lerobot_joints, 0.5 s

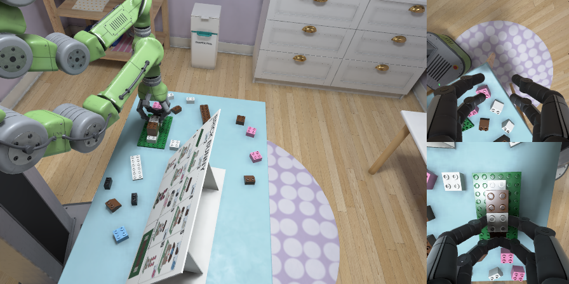R joints -58 25 16 62 133 131 24, 337 236 782, 0 -1 -100, -97 23 0, 25, tips 19 -20 145, 18 20 146, -18 6 141, -18 -4 140. L joints 49 -29 79 54 132 131 -51, 309 480 810, 1 0 -100, 70 71 0, 43, tips 18 29 146, 18 -29 147, -18 -28 146, -18 29 146. Torso joints 660. Base. Camera 389 -517 1498, 14 64 -75, 99 -14 7
{"right_j1.pos": -57.5, "right_j2.pos": 25.0, "right_j3.pos": 16.3, "right_j4.pos": 61.5, "right_j5.pos": 133.3, "right_j6.pos": 130.8, "right_j7.pos": 23.6, "right_grip.pos": 20, "right_thumb_x.pos": 18.9, "right_thumb_y.pos": -20.3, "right_thumb_z.pos": 145.0, "right_index_x.pos": 18.4, "right_index_y.pos": 20.4, "right_index_z.pos": 145.7, "right_middle_x.pos": -18.4, "right_middle_y.pos": 6.2, "right_middle_z.pos": 140.7, "right_ring_x.pos": -18.4, "right_ring_y.pos": -3.6, "right_ring_z.pos": 139.9, "left_j1.pos": 48.9, "left_j2.pos": -29.0, "left_j3.pos": 78.6, "left_j4.pos": 53.8, "left_j5.pos": 131.8, "left_j6.pos": 131.1, "left_j7.pos": -51.3, "left_grip.pos": 34, "left_thumb_x.pos": 18.2, "left_thumb_y.pos": 29.5, "left_thumb_z.pos": 146.3, "left_index_x.pos": 18.4, "left_index_y.pos": -29.2, "left_index_z.pos": 146.6, "left_middle_x.pos": -18.4, "left_middle_y.pos": -28.3, "left_middle_z.pos": 146.0, "left_ring_x.pos": -18.4, "left_ring_y.pos": 29.0, "left_ring_z.pos": 146.3, "t1.pos": 660.2, "forward.pos": 0.0, "left.pos": 0.0, "turn_left.pos": 0.0}

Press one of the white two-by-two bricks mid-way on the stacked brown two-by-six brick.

{"right_j1.pos": -57.6, "right_j2.pos": 24.2, "right_j3.pos": 17.6, "right_j4.pos": 62.3, "right_j5.pos": 132.0, "right_j6.pos": 132.6, "right_j7.pos": 22.5, "right_grip.pos": 26, "right_thumb_x.pos": 18.9, "right_thumb_y.pos": -26.3, "right_thumb_z.pos": 144.8, "right_index_x.pos": 18.4, "right_index_y.pos": 25.3, "right_index_z.pos": 145.5, "right_middle_x.pos": -18.4, "right_middle_y.pos": 12.6, "right_middle_z.pos": 141.4, "right_ring_x.pos": -18.4, "right_ring_y.pos": -10.2, "right_ring_z.pos": 140.9, "left_j1.pos": 36.0, "left_j2.pos": -20.3, "left_j3.pos": 65.6, "left_j4.pos": 60.7, "left_j5.pos": 137.2, "left_j6.pos": 129.7, "left_j7.pos": -8.4, "left_grip.pos": 34, "left_thumb_x.pos": 18.2, "left_thumb_y.pos": 29.3, "left_thumb_z.pos": 146.3, "left_index_x.pos": 18.4, "left_index_y.pos": -29.0, "left_index_z.pos": 146.5, "left_middle_x.pos": -18.4, "left_middle_y.pos": -27.8, "left_middle_z.pos": 146.1, "left_ring_x.pos": -18.4, "left_ring_y.pos": 29.1, "left_ring_z.pos": 146.2, "t1.pos": 660.1, "forward.pos": 0.0, "left.pos": 0.0, "turn_left.pos": 0.0}
